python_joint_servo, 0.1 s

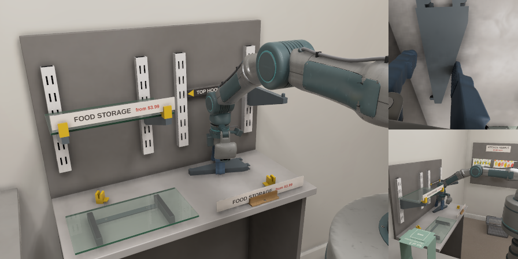R joints -20 82 42 0 55 -74, 731 254 14, 0 0 -100, -100 -7 0, 72. Torso joints 257. Base. Camera -379 381 602, 93 -3 -36, -5 -100 -2
arm.servo_j([-0.349, 1.425, 0.740, -0.003, 0.967, -1.288])
arm.gripper.move(0.072)
torso.move(0.257)
base.move(0.000, 0.000, 0.000)

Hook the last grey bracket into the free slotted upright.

arm.servo_j([-0.348, 1.431, 0.729, -0.004, 0.975, -1.287])
arm.gripper.move(0.032)
